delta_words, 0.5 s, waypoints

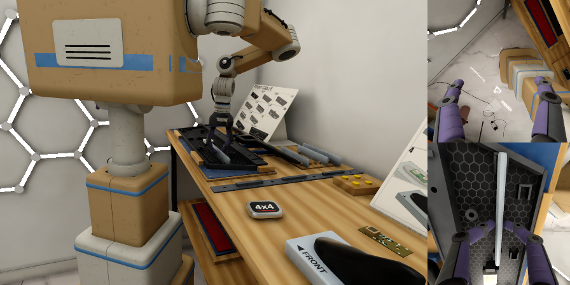R 29 284 894, -4 100 0, -95 -4 -32, 13, tips 0 -15 146, 0 15 146. L -419 157 1035, 0 100 0, 95 0 -30, 126, tips 0 75 146, 0 -74 147. Base. Camera 328, 1 27 96, 100 -3 0

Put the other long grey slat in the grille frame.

R up 18 open 5t500497500i500502500 L right 0 tipaway 0 B500500500
